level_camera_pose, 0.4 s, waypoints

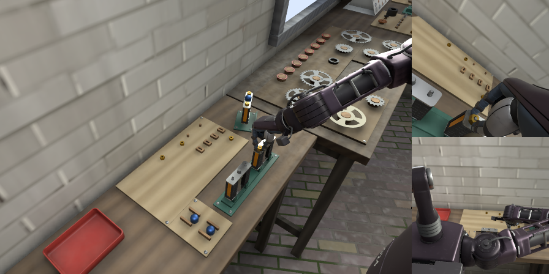R 153 565 539, 0 100 0, -68 0 73, 0, tips 8 31 105, 18 48 107, 5 38 59, -8 35 52, -18 34 47. Base. Camera 1536, 0 70 71, 100 -1 0
R538641385500600500432500573000t500500500i500500500m500500500r500500500l500500500 B500500500

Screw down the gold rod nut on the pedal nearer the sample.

R538641385500600500432500573001t504497500i498502499
